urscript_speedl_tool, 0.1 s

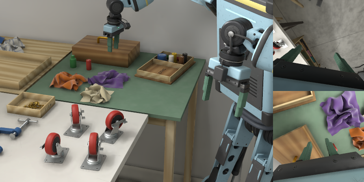R -107 777 2046, -6 100 1, -49 -2 -87, 44. L 244 593 1127, -12 99 -9, 62 1 -78, 110. Base. Camera 1748, 0 44 90, 100 -1 0

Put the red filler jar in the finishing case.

speedl(in_tool([-0.179, 0.116, 0.017, -0.08, -0.01, -0.12]), a=5) # right
rq_move(152) # right
speedl(in_tool([0.000, 0.000, 0.000, 0.00, 0.00, 0.00]), a=5) # left
rq_move(0) # left
set_base([0.000, 0.000, 0.00])
